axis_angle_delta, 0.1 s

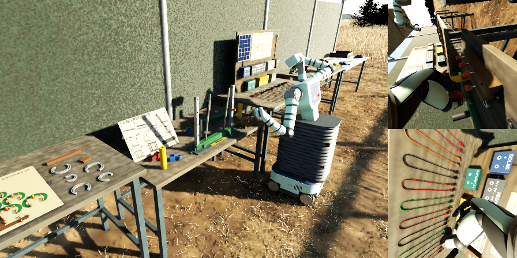R 352 -536 350, -3 -72 -69, 89 30 -35, 15, tips 14 20 90, 14 59 92, 6 36 62. L 382 414 127, 80 0 -60, -12 98 -16, 13, tips 13 -26 105, 21 -50 106, 6 -52 105. Base. Camera -501 2184 883, 59 -70 -41, -77 -64 -2

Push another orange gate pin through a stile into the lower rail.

right position: 0.0 0.0 0.0; rotation: -0.55 0.83 0.07 0.1; thumb: 0.0 0.0 0.0; index: 0.1 0.0 -0.1; middle: 0.0 0.0 0.0
left position: -1.5 2.9 -2.3; rotation: 0.23 -0.95 -0.19 7.9; gripper: 0.1; thumb: 0.3 -1.2 -0.4; index: -0.2 0.8 -0.3; middle: 0.0 0.4 -0.2
base: 0.0 0.0 0.0
